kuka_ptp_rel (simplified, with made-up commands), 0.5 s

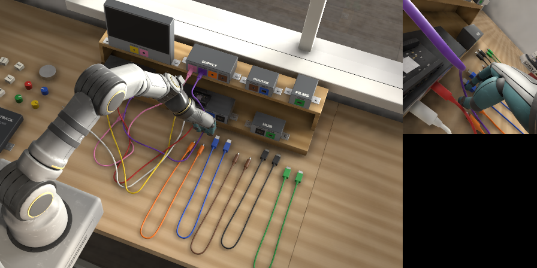R joints 19 56 6 85 -67 42 127, 537 -221 813, 11 0 -99, 3 -100 0, 9, tips 13 24 104, 13 54 105, 5 37 62. Torso joints 580. Base. Camera -333 -520 2160, 53 19 -83, 39 -92 4

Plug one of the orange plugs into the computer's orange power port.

GRIP(0.6)
SET_thumb({thumb_x 0.3, thumb_y 7.4, thumb_z -0.1})
SET_index({index_x 1.6, index_y -7.4, index_z -0.1})
